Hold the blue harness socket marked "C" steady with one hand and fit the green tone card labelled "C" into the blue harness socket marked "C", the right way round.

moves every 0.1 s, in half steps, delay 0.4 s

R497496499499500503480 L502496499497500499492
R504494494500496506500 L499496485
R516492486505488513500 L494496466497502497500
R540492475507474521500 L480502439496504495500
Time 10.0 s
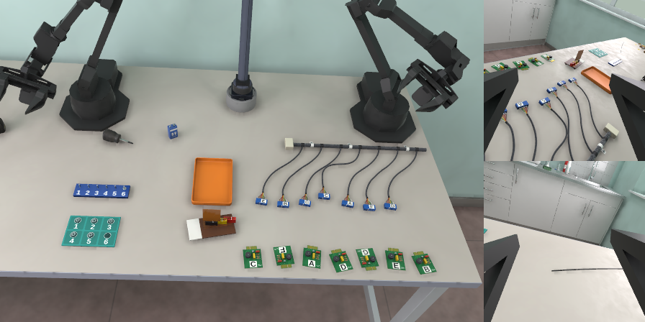C549 R364696460492508401407464505066 L621676461424508435435476573066

R564492465511460530500 L465508415495504493500
R585492459511448536500 L450514397497504492500
R597490457510442539500 L439520390501500491500
R600490458507438538500 L433524384505496490500
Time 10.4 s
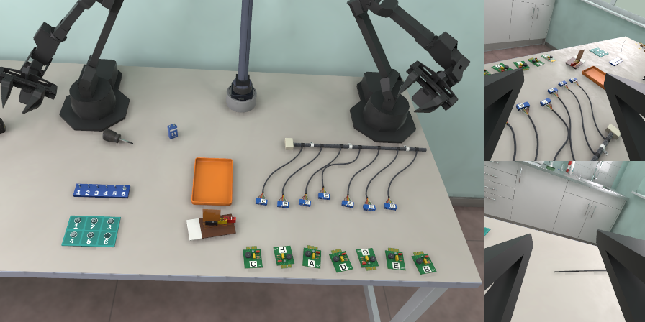C549 R365696458495509401408462501046 L620676458424508436436476573058

R595490458506434534500 L428526381507492489500
R593490458505432532500 L422526383508490487500
R593494456504430528500 L419528387510486486500
R596494459501430527500 L416528390509484484500
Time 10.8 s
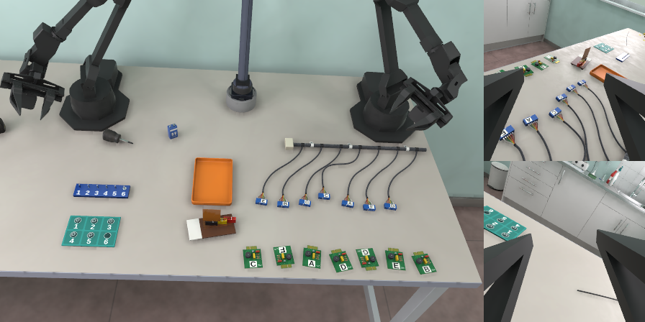C549 R380696452521516404419448474046 L611680444422512438437478575058

R601494462497430529500 L415528392511482483500
R606494464495430527500 L412530396510480481500
R610494463491432529500 L410530396512478481500
R612494458489434527500 L408530403512478479500
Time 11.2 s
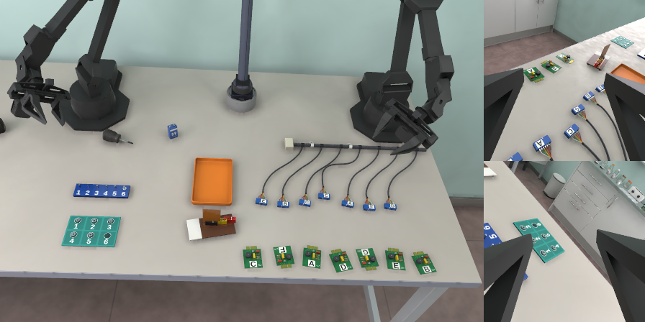C549 R396696446552525419444438445046 L598686426427522436432479570058

R615496453486436526500 L408528410512478479500
R617496452483438525500 L408526416510478480500
R616496456481442524500 L407526418510476481500
R603494461480450520500 L415524428509478484500
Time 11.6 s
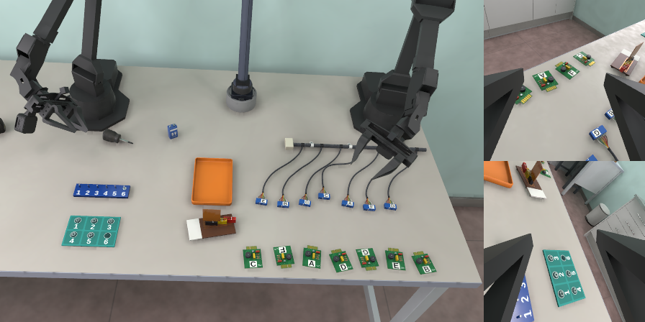C549 R414696441575534444479431430046 L584694411437535431423482561058

R584492468480462516500 L429518443506480487500
R564490471483472512500 L441510455505484490500
R556490472484478510500 L449506463504486492500
R558488471484478508500 L443512465506486492500
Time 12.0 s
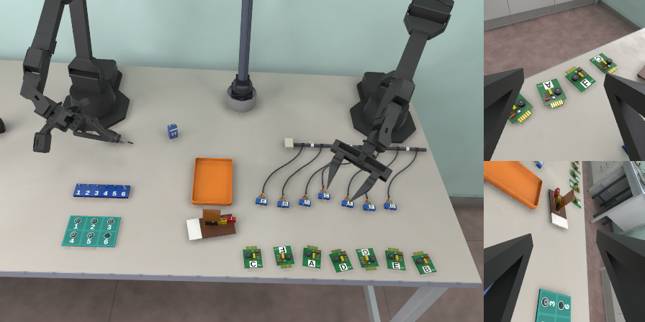C549 R432697435586541469512426434046 L570701398450548428415488551058

R575490473480470509500 L421522458509480488500
R594488473474464511500 L396536448512474485500
R613490472471460513500 L375544447515470484500
R621488472468460511500 L364546453517468488500
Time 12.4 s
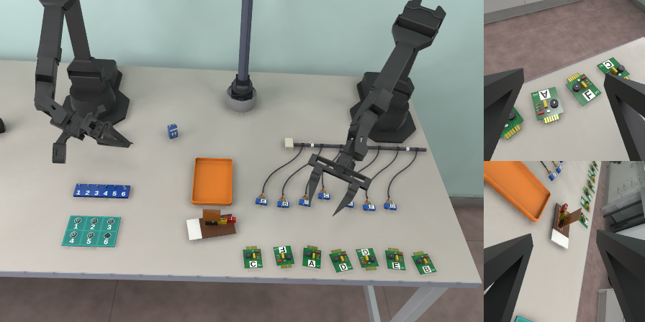C549 R442697432587545480526423442046 L562705392460554426410492543058

R623490471467464510500 L366546463518468491500
R622492473467466508500 L374546475518468496500
R612492479468470505500 L390548488518472498500
R595490485472474504500 L406546499518476498500
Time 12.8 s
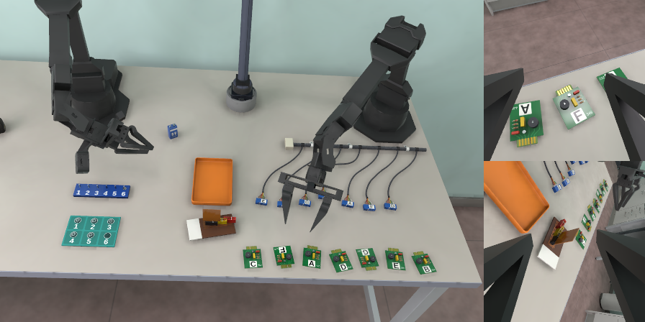C549 R458697428586550492542420458046 L546714384477563426404498529058

R570486488477482502500 L429534508515484499500
R547484490483488500500 L453518510511488500500
L472498506
L485484499
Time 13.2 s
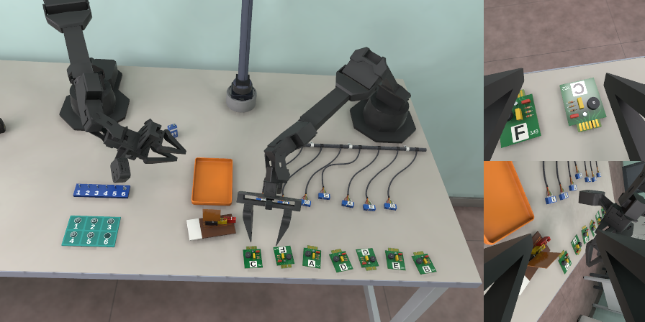C549 R474698425585553500552417478046 L528723380491571430401500514058

hold
hold
L505498496501492508500
L515520499504484511500
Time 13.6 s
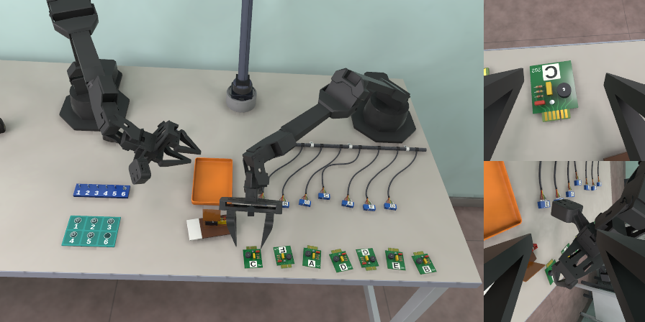C549 R483698425584554503554417489046 L519731383498577437400502506058

L521538499507478514500
L522542496506480511500
L517538494
L509530495501494504478
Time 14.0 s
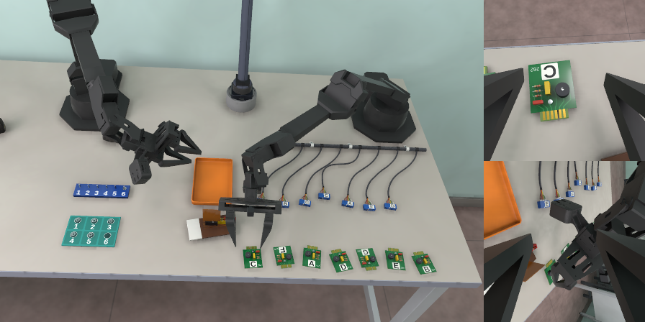C549 R483698425584555503555417489046 L519732383498577437400501505058

L502514495499498503500
L498502494
hold
hold
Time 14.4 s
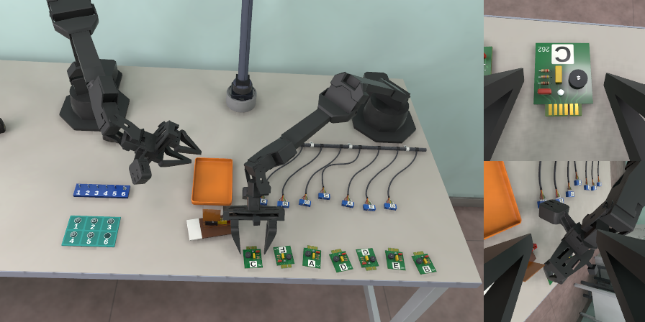C549 R483698425584554503554417489046 L523741383500580440400496493058

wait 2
L497448492496500506490
L491404493493504509500
L485372505490518512500
L476346523488536515500
L473348550483554519500
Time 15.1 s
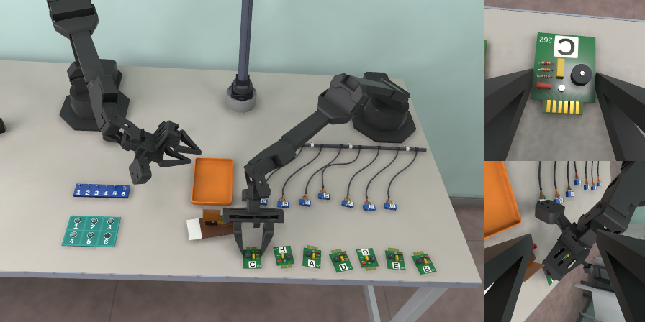C549 R483698425584554503554417489046 L523742383500580440400495493044

R508484493 L478368574481566519500
R521484493491496499500 L489388600478572523500
R538482493487492498500 L503400620475572526500
R568480493480486499500 L523408630472566529500
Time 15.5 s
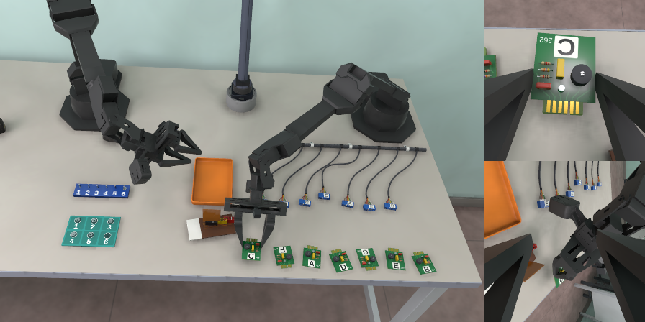C549 R483698425584554503554417489046 L521732385492579440400493505044

R589478494475482496500 L539416626472556529500
R585478495475482496500 L539428598476540523500
R569480497480486497500 L531442563481522519500
R549480493484492497500 L522452537486510515500
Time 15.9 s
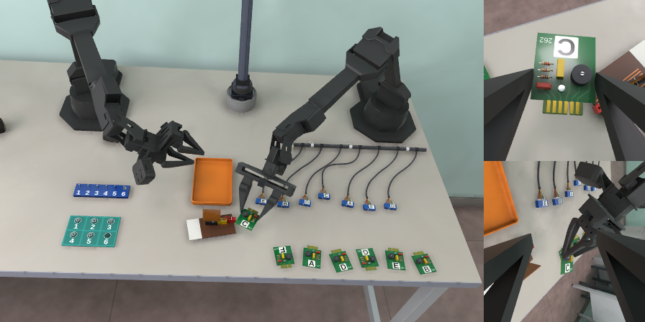C549 R485698424584555503555417491046 L520722398466574442409489539044

R539482490486494496500 L515456524490506512500
R535480492486494496500 L513456523489508510500
R538480493486494496500 L512454521487508511500
R538480495488494496500 L512454521487508511500
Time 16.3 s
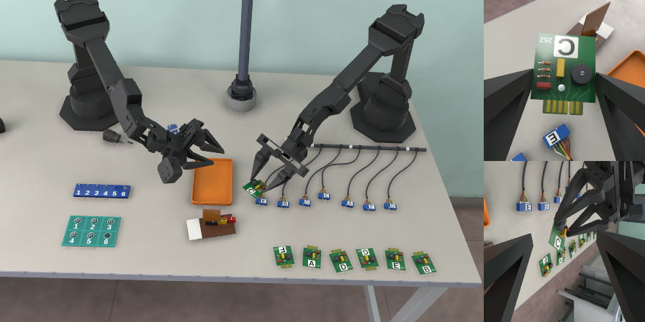C549 R497698425583555506555417505046 L526715416444563447424486564044

R543480495485492495500 L513452523487510511500
R556478497481490494500 L512446528485512512500
R563478497479488495500 L506444528485512512500
R557478499481490494500 L493452517
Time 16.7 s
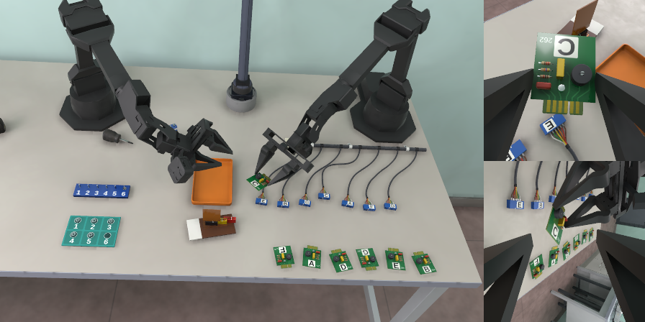C549 R502698424583555506555417511046 L528714420440559447427485567044

R542478500485492495500 L487462505491506505500
R524478496 L487470498
hold
hold
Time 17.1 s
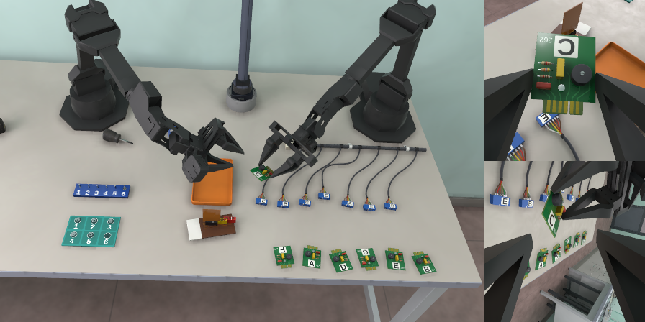C549 R511697424583555506553418520046 L531711424435554447431487571044

hold
R508496499500496489494
R512514504508494480478
R513532502513492466500
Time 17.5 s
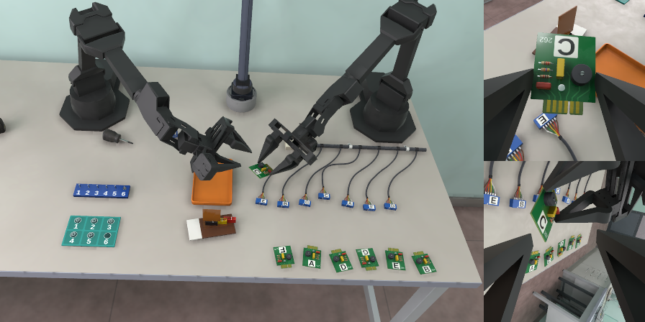C549 R514697424584555507552418524046 L530710425434553447432488573044

R515546495516496456500
R523538487510502456500
R534522483507506466500
R539506490505506477500
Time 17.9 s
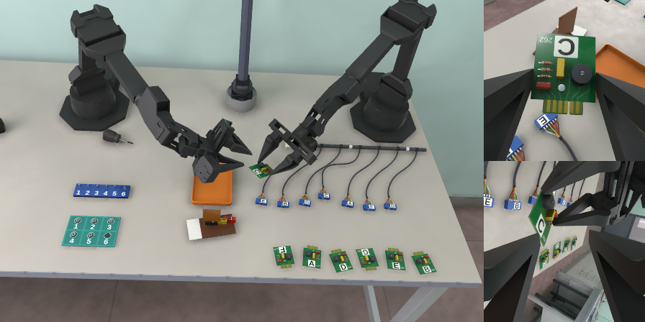C549 R516699425586550510546415525031 L530710425434553447433488573044

R538496499502502487476
R532486499
R522480496496500495500
hold
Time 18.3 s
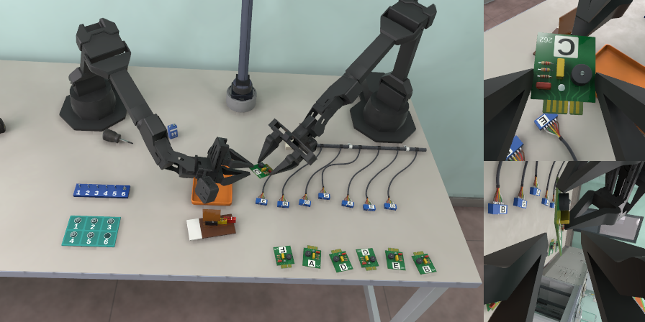C549 R519707423594531512528406520024 L530710425434553447432488573044

R508478493
hold
hold
hold
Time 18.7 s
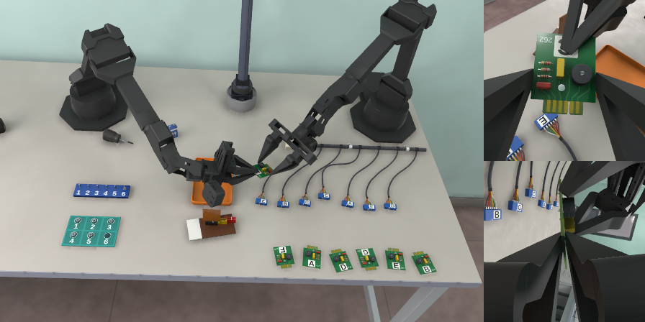C549 R523709424595529513526405519002 L530710425434553447432488573044

L490474497496500506514
hold
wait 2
L502468506
L524456521497498503500
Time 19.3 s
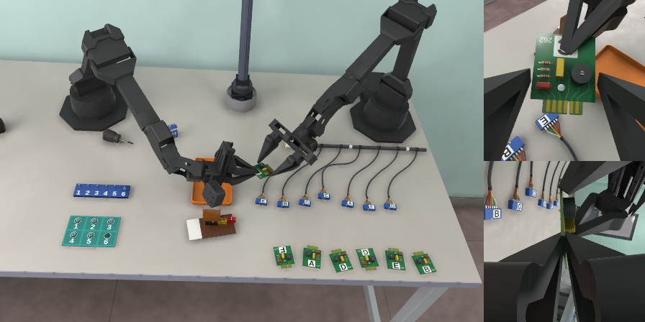C549 R523709424595529513526405519000 L530710425434553447432488573053

L550454533504490501500
L573460538515480499500
L583494530525466493500
L584538517534456488500
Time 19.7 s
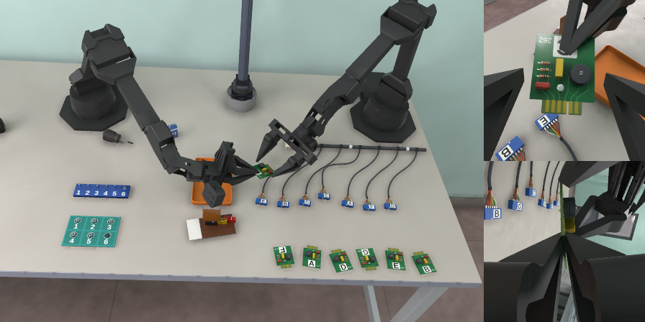C549 R523709424595529512526405519000 L530710425434553447432488572058

L583566506536450483492
L582568498531446478500
L586572497526438478500
L590576497523432475500
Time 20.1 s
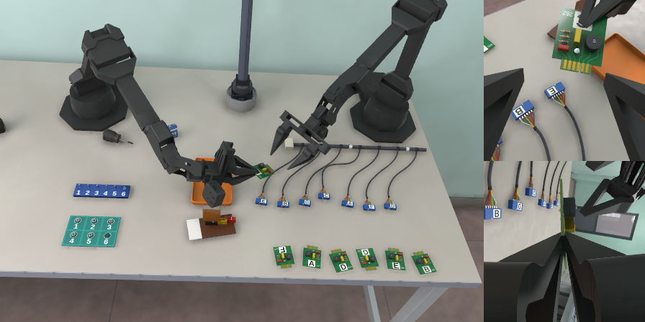C549 R523709424595529512526405519000 L541709430442561446423481561058

L586570497516434473500
L580560491508438474500
L564546490501446478500
L545528488497462484500
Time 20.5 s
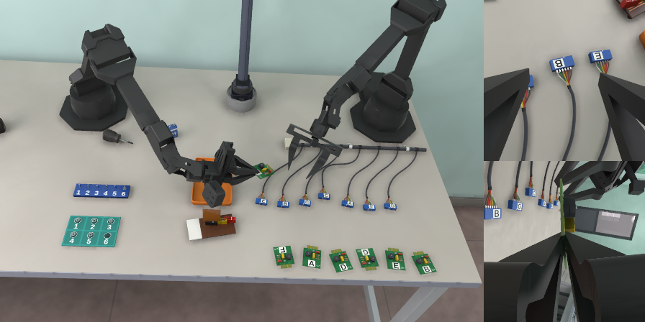C549 R523709424595529512526405519000 L553719430464575445408480533050

L524512489497478491500
hold
hold
L495490493496498501500
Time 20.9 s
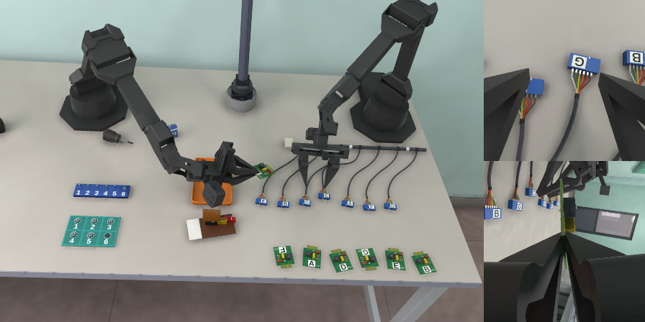C549 R523709424595529512526405519000 L567731430496583444400492495050

hold
hold
L504494494497512503497
L516500497497522503500
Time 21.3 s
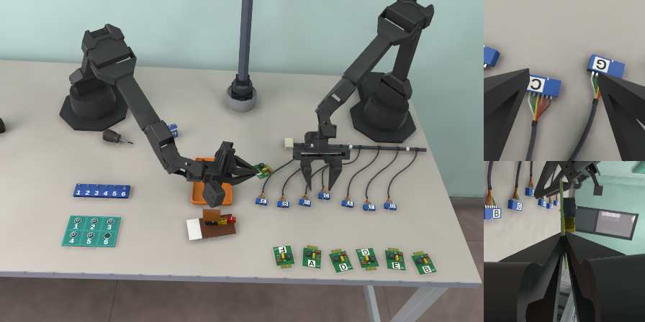C549 R523709424595529512526405519000 L571734430505583444401497485050

L527516499499526503500
L529526498501520502500
L518528498501514502500
L508526497501508502460
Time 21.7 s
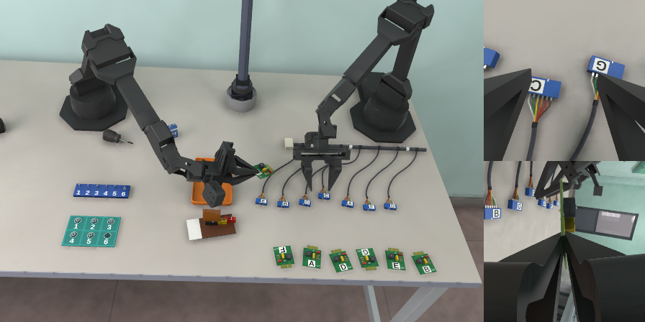C549 R523709424595529512526405519000 L571735430504583444401497487047

L501520497500504500460
L499512498500502500462
hold
hold
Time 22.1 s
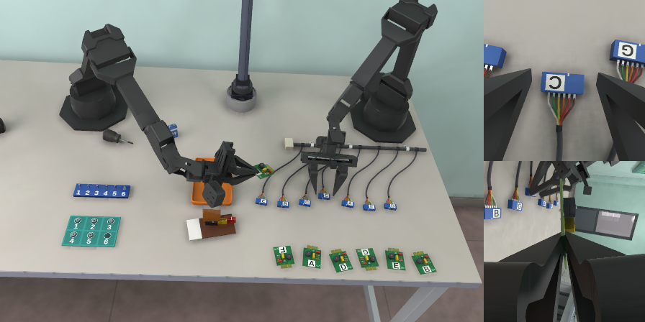C549 R523709424595529512526405519000 L575739430498583445400496498042

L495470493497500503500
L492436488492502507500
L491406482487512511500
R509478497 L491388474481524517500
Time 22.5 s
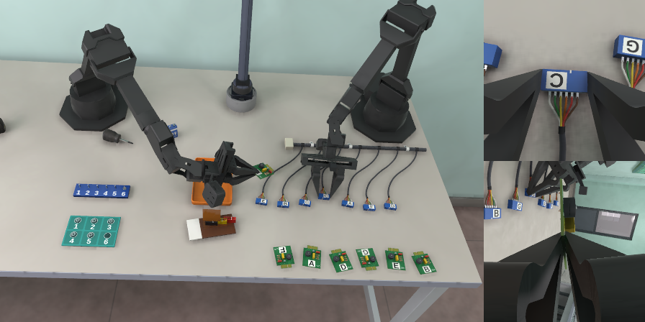C549 R523709424595529512526405519000 L575741430498583444400496499031

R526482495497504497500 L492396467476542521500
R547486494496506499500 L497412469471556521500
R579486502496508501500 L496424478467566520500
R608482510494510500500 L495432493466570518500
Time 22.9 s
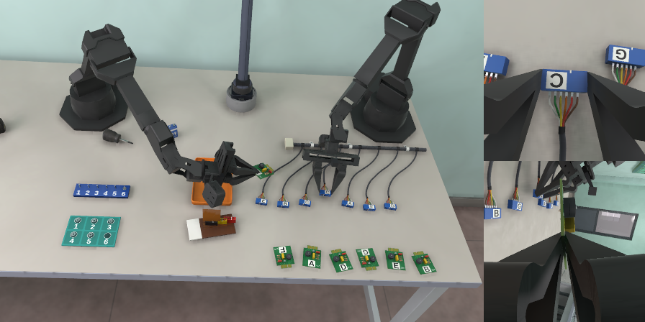C549 R523709424595529512526405519000 L575734429494582443400496503032

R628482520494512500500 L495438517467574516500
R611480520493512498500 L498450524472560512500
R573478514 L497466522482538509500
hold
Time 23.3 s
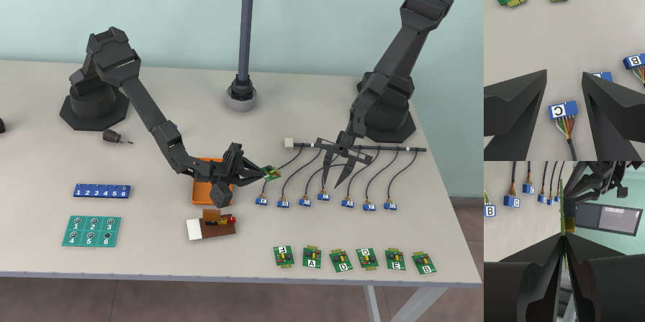C549 R528710423595530510528406518000 L575724425472573438405489529025

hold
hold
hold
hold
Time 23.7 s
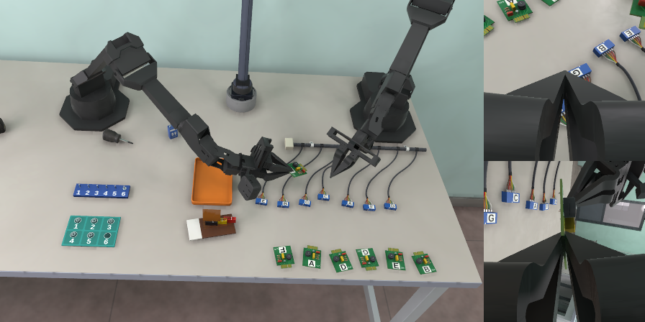C549 R545711427595532504531406517000 L574717427447562443422490562000

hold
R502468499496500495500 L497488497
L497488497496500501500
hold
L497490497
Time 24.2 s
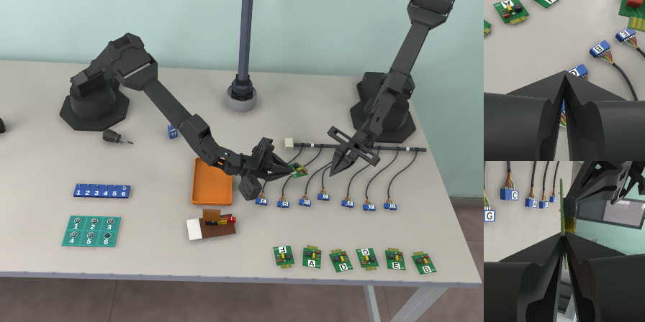C549 R545711427595532503531407517000 L574717428446562443423490563000

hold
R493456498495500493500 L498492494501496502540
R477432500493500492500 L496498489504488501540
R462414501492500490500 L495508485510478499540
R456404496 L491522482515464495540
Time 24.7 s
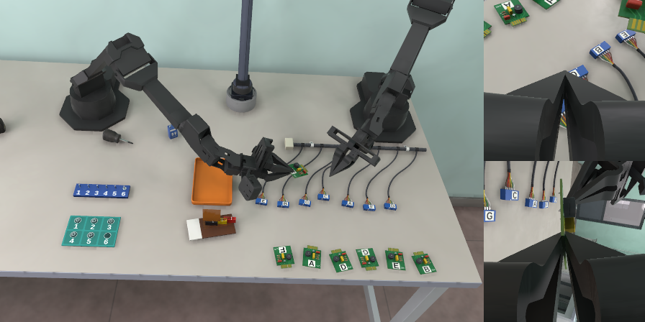C549 R545711427595532503531407517000 L574717427446561443423490563000

R464416496 L492534484520452491533
R478438497 L495546491525440487500
L496552501526434484500
L498550511524434483500
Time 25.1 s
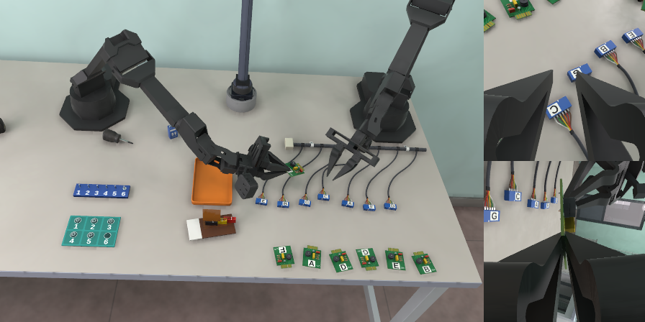C549 R542709427595532503531407518000 L574719427451565442418488556021

L499538515517442483500
L498524513510456486500
L496510508505470490500
hold
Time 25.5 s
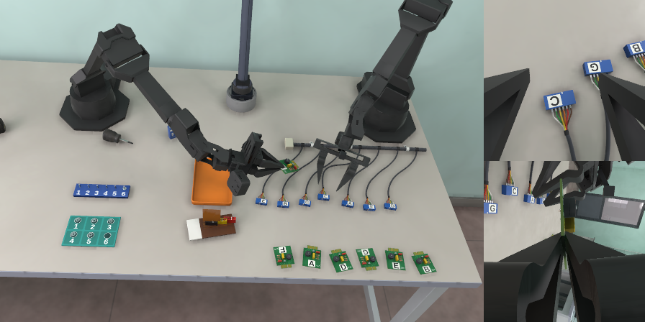C549 R539706426595531503530406518000 L574728427476577441404489525050

hold
hold
L494490494
L494498496499502503497
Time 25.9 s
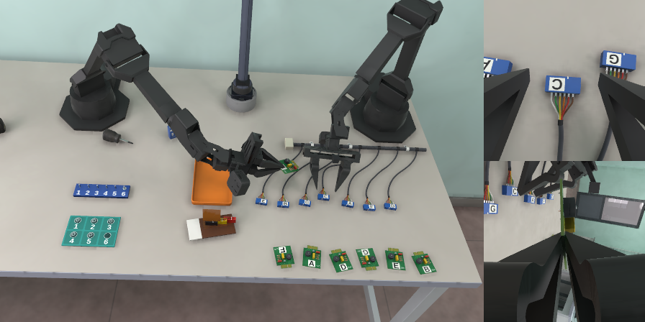C549 R539706426595531503530406518000 L575734430497582443400496500050

L497514497503506501500
L501530497505508502500
L503540497504508501500
L505540496
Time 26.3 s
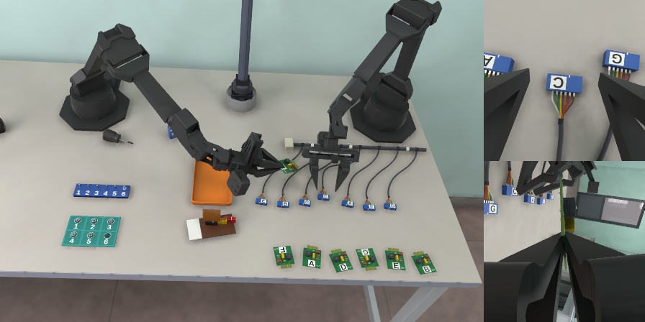C549 R539706426595531503530406518000 L575734430498582443400497498050

L502534499
L500526500500502500460
L500516500500502500460
L498512501502502499460
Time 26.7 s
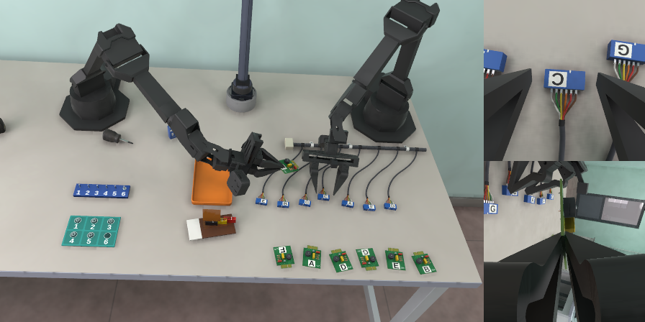C549 R539706426595531503530406518000 L575738430496584445400496501047

L500512500502502499464
hold
hold
hold
